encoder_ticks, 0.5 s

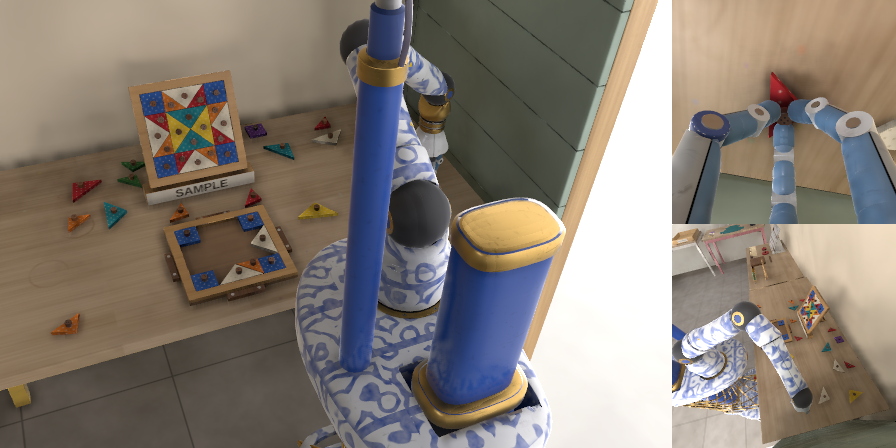R joints 2 61 -46 95 56 50 -58, 474 -271 30, -1 2 -100, 97 -24 -1, 9, tips 0 -12 146, 11 6 147, -11 6 147. Torso joints 577. Base. Camera -702 492 1107, 68 -31 -67, -38 -92 4
2074,2746,1529,3125,2681,2621,1387,9,0,-12,146,11,6,147,-11,6,147,577,0,0,2048

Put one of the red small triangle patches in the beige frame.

2005,2662,1510,3206,2640,2615,1305,0,0,-4,143,1,0,141,-2,1,141,577,0,0,2048
